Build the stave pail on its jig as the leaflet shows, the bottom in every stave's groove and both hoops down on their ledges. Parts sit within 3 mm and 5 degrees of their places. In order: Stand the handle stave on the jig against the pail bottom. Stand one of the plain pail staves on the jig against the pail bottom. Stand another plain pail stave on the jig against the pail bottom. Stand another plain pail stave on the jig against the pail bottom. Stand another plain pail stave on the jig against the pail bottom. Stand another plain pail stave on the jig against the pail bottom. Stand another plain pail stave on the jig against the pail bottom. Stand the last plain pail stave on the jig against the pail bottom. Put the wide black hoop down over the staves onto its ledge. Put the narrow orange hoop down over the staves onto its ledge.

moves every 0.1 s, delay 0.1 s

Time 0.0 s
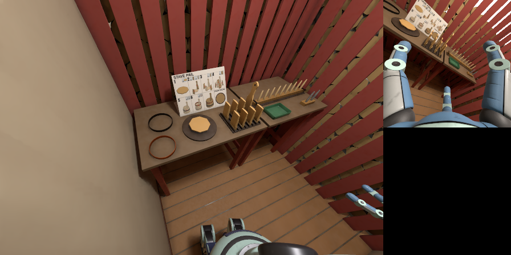C549 R638602280468507595593482532142t500418647i571541647m429541647e610525236

hold
B503500503
B512499509
B525497518
B537496527
B548496535
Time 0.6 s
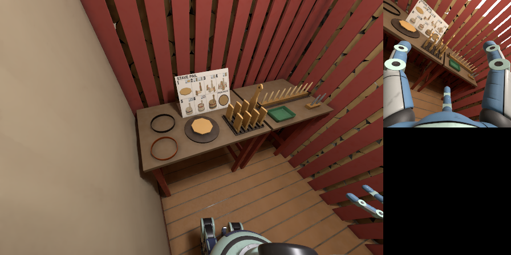C549 R638601280469507595593482532142t500418647i571541647m429541647e610525234

B556496541
B560496545
B563496547
B562495547
B560495545
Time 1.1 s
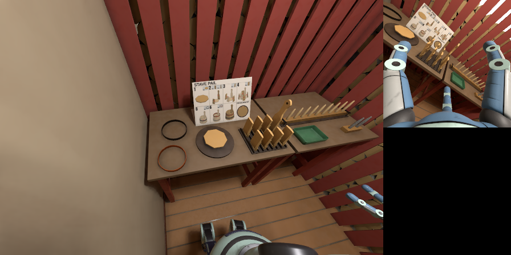C549 R638602280468507595593482532142t500418647i571541647m429541647e609525231

B556496542
B549497537
B539497530
B528497521
B516498512
